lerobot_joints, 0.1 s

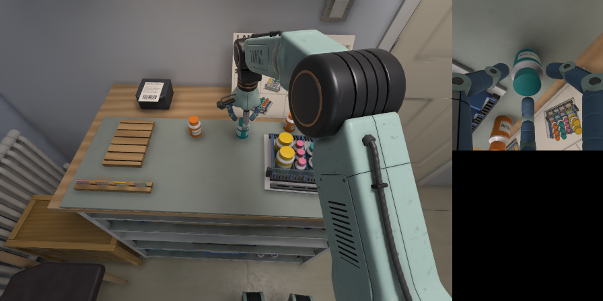R joints -17 43 67 -2 62 14, 584 180 947, 0 0 -100, 100 6 0, 52, tips 0 -34 147, 29 17 147, -29 17 146. Torso joints 272. Base. Head 3 54. Camera 46 214 1512, 59 3 -81, 5 -100 0
{"j1.pos": -16.8, "j2.pos": 42.9, "j3.pos": 67.2, "j4.pos": -2.4, "j5.pos": 62.2, "j6.pos": 14.3, "grip.pos": 36, "thumb_x.pos": 0.0, "thumb_y.pos": -33.9, "thumb_z.pos": 146.7, "index_x.pos": 29.5, "index_y.pos": 16.6, "index_z.pos": 146.6, "middle_x.pos": -28.9, "middle_y.pos": 17.2, "middle_z.pos": 146.3, "t1.pos": 272.3, "forward.pos": 0.0, "left.pos": 0.0, "turn_left.pos": 0.0, "pan.pos": 2.9, "tilt.pos": 54.1}

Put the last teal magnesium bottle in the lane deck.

{"j1.pos": -16.8, "j2.pos": 42.8, "j3.pos": 67.3, "j4.pos": -2.4, "j5.pos": 62.2, "j6.pos": 14.3, "grip.pos": 29, "thumb_x.pos": 0.0, "thumb_y.pos": -28.9, "thumb_z.pos": 146.7, "index_x.pos": 24.5, "index_y.pos": 14.6, "index_z.pos": 146.6, "middle_x.pos": -24.9, "middle_y.pos": 14.2, "middle_z.pos": 146.3, "t1.pos": 272.4, "forward.pos": 0.0, "left.pos": 0.2, "turn_left.pos": 0.0, "pan.pos": 2.9, "tilt.pos": 54.1}
